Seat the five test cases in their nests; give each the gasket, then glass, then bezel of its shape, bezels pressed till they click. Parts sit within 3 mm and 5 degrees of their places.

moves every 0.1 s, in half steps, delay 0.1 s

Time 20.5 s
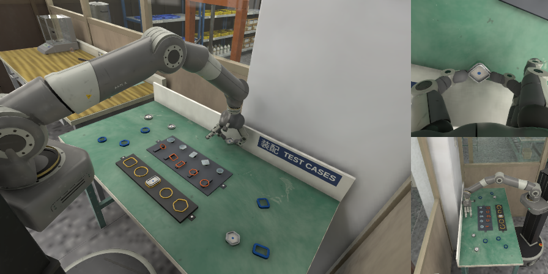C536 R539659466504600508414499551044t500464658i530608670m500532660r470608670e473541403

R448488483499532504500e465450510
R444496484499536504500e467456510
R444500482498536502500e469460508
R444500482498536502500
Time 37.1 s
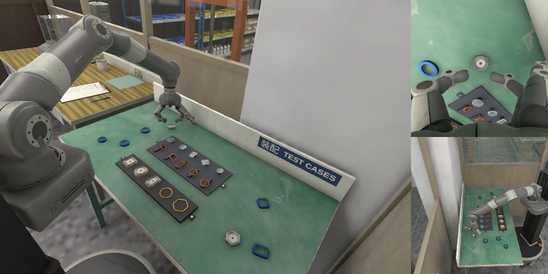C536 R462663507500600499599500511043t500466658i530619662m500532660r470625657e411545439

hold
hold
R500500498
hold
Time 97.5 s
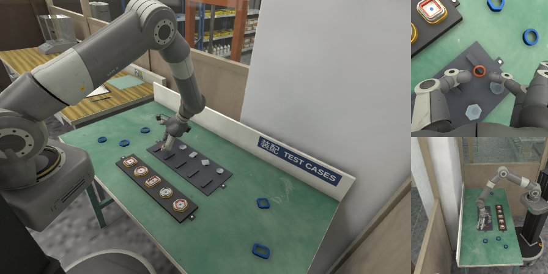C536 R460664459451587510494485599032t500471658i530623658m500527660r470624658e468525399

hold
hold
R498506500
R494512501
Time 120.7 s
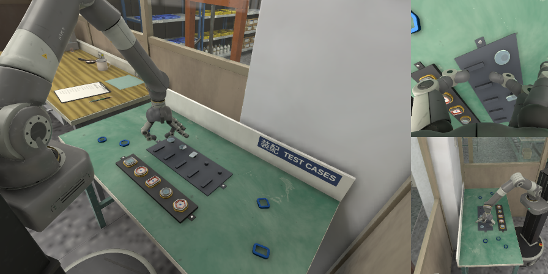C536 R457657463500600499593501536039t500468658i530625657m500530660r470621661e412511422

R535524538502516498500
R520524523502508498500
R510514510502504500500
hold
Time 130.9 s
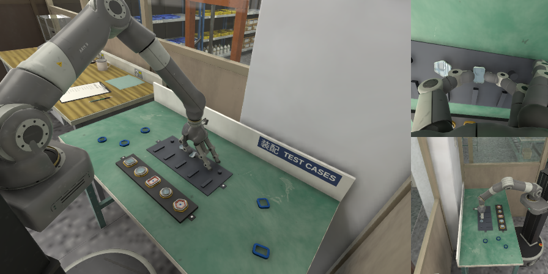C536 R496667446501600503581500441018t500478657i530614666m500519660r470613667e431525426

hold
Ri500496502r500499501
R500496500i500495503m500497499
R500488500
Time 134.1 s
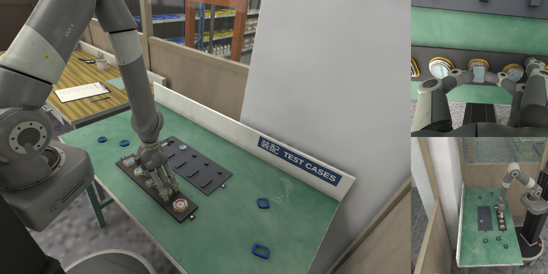C536 R457666402500600500576500435020t500476658i530603672m500520660r470611668e433501406

hold
hold
hold
hold
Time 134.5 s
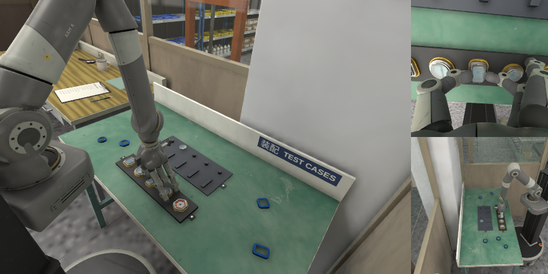C536 R457666402500600500576500435024t500475658i530603672m500522660r470611668e433501406

hold
hold
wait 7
R498490502492504491500
R498482500487506486500
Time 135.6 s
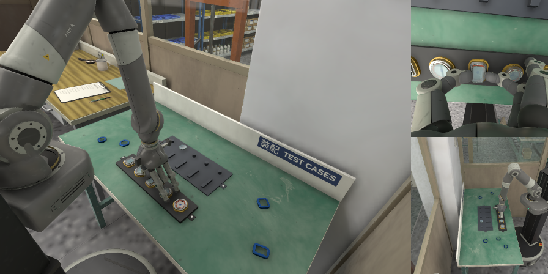C536 R458665402500600499575499434024t500475658i530603672m500522660r470611668e429501407

R493486493492502489500i500509495r500505496e459492510
R492496479i500515490m500501500r500507495e509488484
R495500464i500515489r500510492e542484464
R489500461i500512491
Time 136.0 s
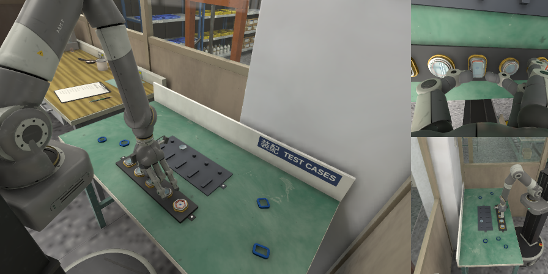C536 R457663399507600494574491433024t500475658i530613667m500522660r470615665e428498405

R486498470i500509493r500506494e542486462
R494498479r500505496e505498495
R497506492i500502498e488508521
R498512498i500501499e480518534
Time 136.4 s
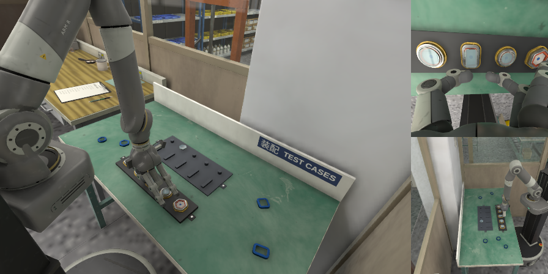C536 R455663393507600494574491433025t500474658i530624658m500523660r470622659e433496401

R502510500i500501499e479518530
R502508500i500503497
R502504500
hold
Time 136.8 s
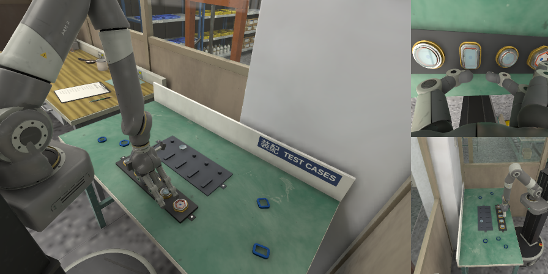C536 R455665393506600494574491434025t500474658i530623659m500523660r470625657e429500407

R502500502
R505500503
R505500505
hold
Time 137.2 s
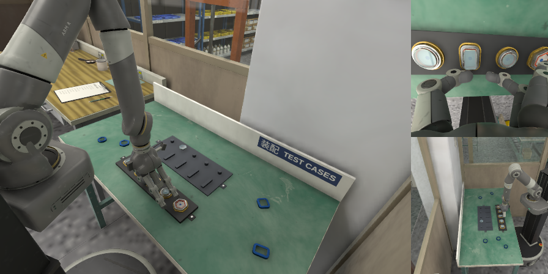C536 R455665394507600494574491433025t500474658i530622659m500523660r470624657e430500406

hold
hold
hold
R498500498
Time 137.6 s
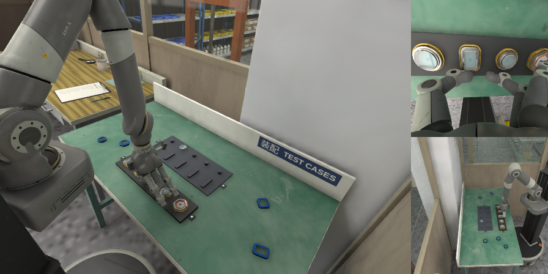C536 R455665394507600494574491434025t500474658i530622659m500523660r470624657e430500406

R496494499
R498486500e502484479
R502484510e488486488
R502488520e467494510
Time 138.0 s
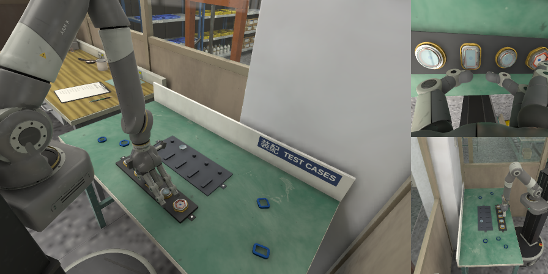C536 R455663394507600494574491433025t500474658i530622659m500523660r470624657e430498404

R499490527e455502522
R499494529e456506524
R500496524e463508521
R501498516e478506514
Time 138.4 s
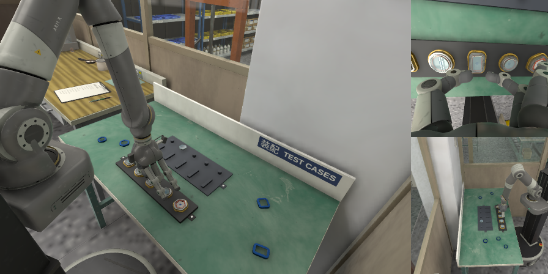C536 R455661400506600494574491434025t500474658i530622659m500523660r470624657e420498409

R501500508e491502506
R500500502e498500500
Re500498498
hold
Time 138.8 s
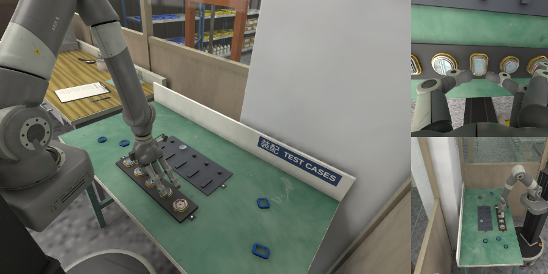C536 R455661401507600494574491433025t500474658i530622659m500523660r470624657e418499409

hold
R506496511500502500500t500495500m500505500
R513492528
R523486549500502502500t500496500
R530484564502504502500
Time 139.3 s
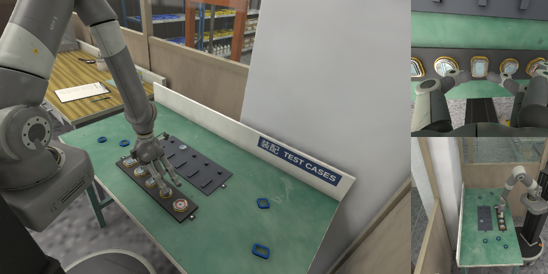C536 R457660404506600494574491433031t500472658i530622659m500526660r470624657e415500411

R536486573502504502500m500501500
R539488578502504502500
R539494582503504504500
R539498582505504503500
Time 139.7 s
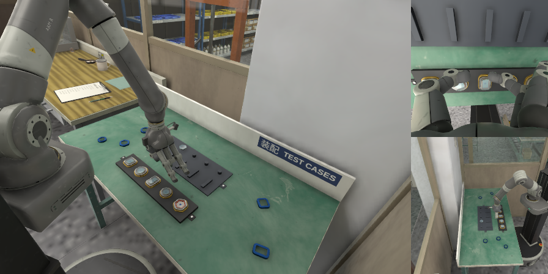C536 R464657420505600495572494430034t500470658i530622659m500528660r470624657e408505417

R541500582
R541500582504502501500
R539502582505504503500
R539504580505506503500
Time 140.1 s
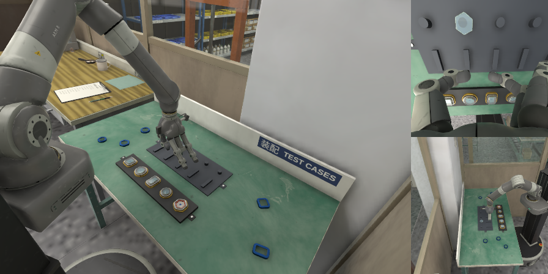C536 R473657439502600497570497429035t500470658i530622659m500528660r470624657e409513424

R536512573
R530520562502502502500
R520524543
R513524526504502499500
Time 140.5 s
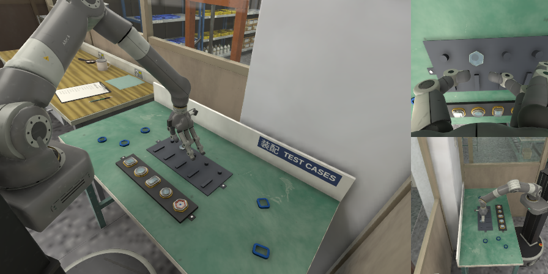C536 R480659455500600499568499426035t500470658i530622659m500528660r470624657e413523429

R506514511
R500504502
hold
hold
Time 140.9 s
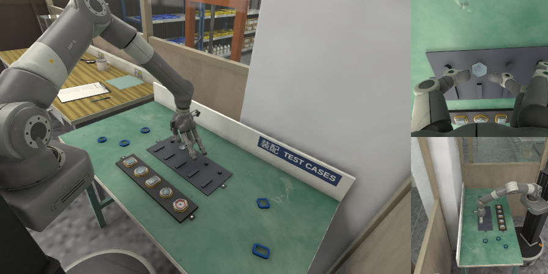C536 R482663459500600500567500426035t500470658i530622659m500528660r470624657e415526431

R500506500
R500514500
R502518500
R502516500
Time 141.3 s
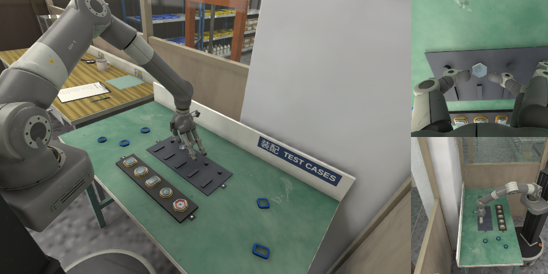C536 R482664459500600500567500426035t500470658i530622659m500528660r470624657e415527431

R500512500
R498508500
hold
hold
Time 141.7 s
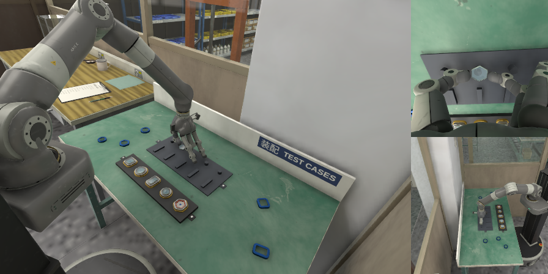C536 R482667459500600500567500426035t500470658i530622659m500528660r470624657e416529432

Rt500505500i500502498m500496500
Rt500506500m500495500
Rm500495500
Ri500503497m500495500
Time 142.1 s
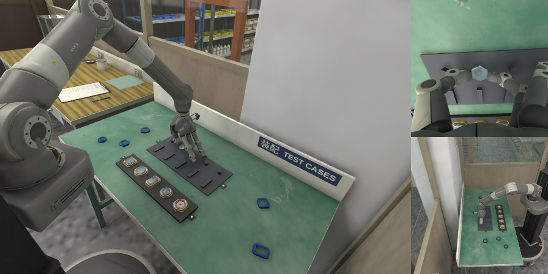C536 R482667459500600500567500426028t500474658i530621660m500525660r470624657e416529432

Rt500499499m500498499
Rt500500498i500500499m500495497r500496503
Ri500497503r500493506
Rt500503499i500495504m500496499r500493506
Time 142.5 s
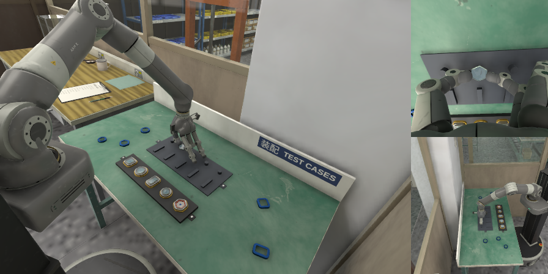C536 R482667459500600500567500426027t500473657i530619662m500523659r470622659e416529432

Ri500496503r500492506
Ri500496503r500492506
Ri500496503r500492505
R500498500i500496503r500492505
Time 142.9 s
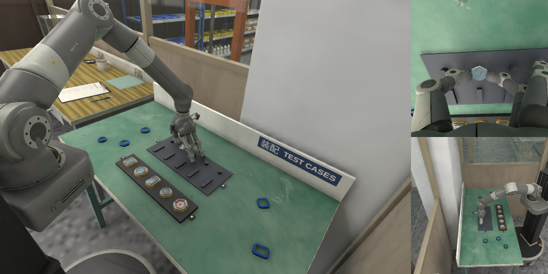C536 R482667459500600500567500426026t500474658i530614666m500523660r470612667e416529432

R500492500
R501482496t500502499r500493504
R501468484
R502458467500498500500
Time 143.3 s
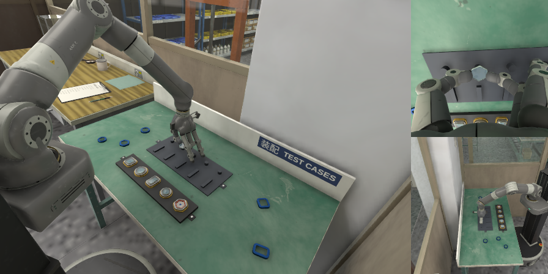C536 R482664458500600500567500426026t500474658i530611668m500523660r470605671e416527431

R503462440
R503472418498498500500
R503486406498496502500
R504496400
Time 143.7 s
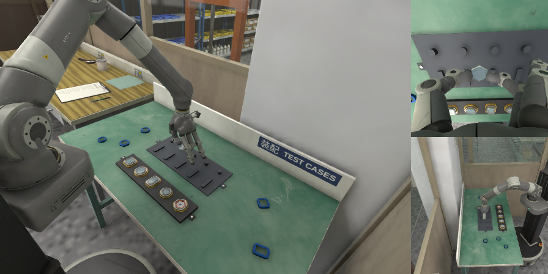C536 R483657444500600500569500427026t500474658i530611668m500523660r470603672e416517426

R506500397500498500500e529468470
R505500395500496500500
R506500397498496500500
R506500397498496500500
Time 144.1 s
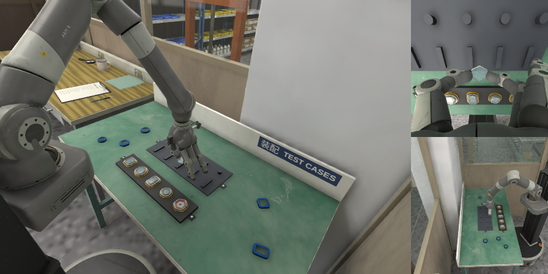C536 R484657420500600501571500429026t500474658i530611668m500523660r470603672e424509418

R504500398
R505500395500498500500
R505500395498496500500
R504502398498496500500
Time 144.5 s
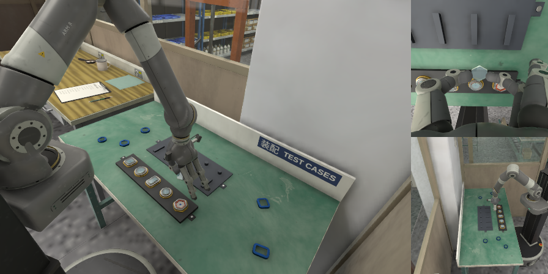C536 R485657397500600501572500431026t500474658i530611668m500523660r470603672e435503408

R503510408
R504516422500498500500
R504520444
R500520467498498500500
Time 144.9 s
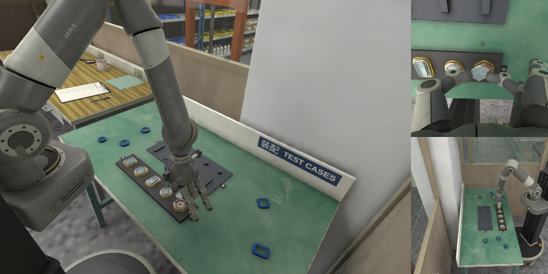C536 R486659378500600501574500433026t500474658i530611668m500523660r470603672e447501396

R499512486
hold
hold
R500506500
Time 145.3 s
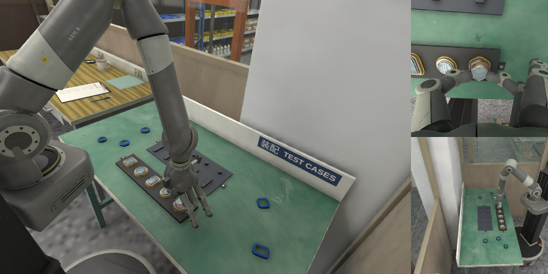C536 R486662375500600500574500433026t500474658i530611668m500523660r470603672e451502394

R500512500
R500516500
R500514500
R500510500t500501500m500499500
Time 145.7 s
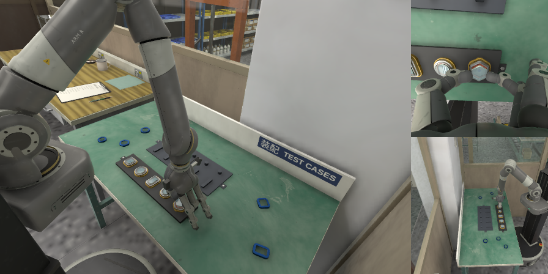C536 R487664375500600500574500433026t500474658i530611668m500523660r470603672e453504394

R500506500t500499500m500501500
Rt500497500m500502500
Rt500496500m500504500
Rt500497500
